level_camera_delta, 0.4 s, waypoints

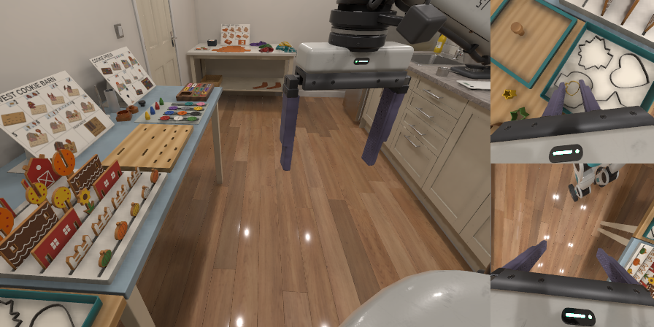R 134 213 326, 0 100 0, -99 0 -10, 128. L -507 478 77, -25 90 35, 82 0 58, 36. Base. Head -40 34. Camera 537, 0 57 82, 100 0 0

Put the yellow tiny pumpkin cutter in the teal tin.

L500517499500500500492 B500500500
